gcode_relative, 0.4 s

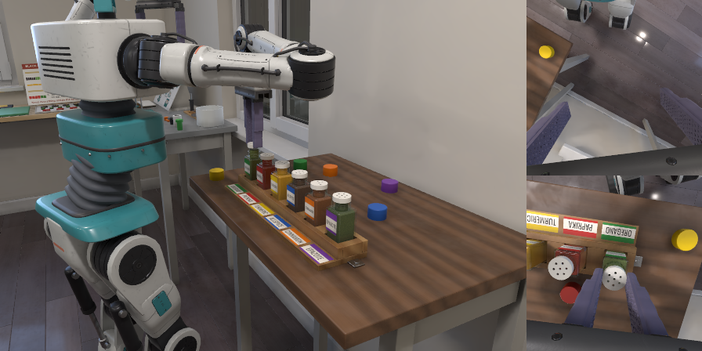R 303 -251 135, 0 0 -100, 37 93 0, 33. L 315 140 359, 0 0 -100, -30 95 0, 128. Base. Camera -468 -1007 412, 69 65 -33, 68 -73 -2

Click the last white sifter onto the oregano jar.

T1 G91 G1 X0.1 Y-1.0 Z-2.0 A0.0 B0.0 C0.0 S23.5
